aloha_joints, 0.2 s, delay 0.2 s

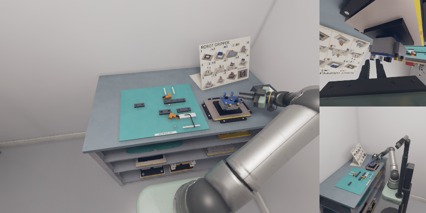R joints 67 55 10 74 57 82 36, 503 -415 113, 68 63 -38, -73 63 -27, 16. Torso joints 531. Base. Head -9 49. Camera 10 138 660, 65 -10 -75, -15 -99 0
[1.161, 0.955, 0.178, 1.292, 1.001, 1.423, 0.622, 0.14, 0.531, 0.000, 0.000, 0.000, -0.152, 0.850]

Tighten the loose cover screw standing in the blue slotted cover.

[1.154, 0.897, 0.207, 1.303, 0.863, 1.332, 0.110, 0.14, 0.531, 0.000, 0.000, 0.000, -0.154, 0.849]
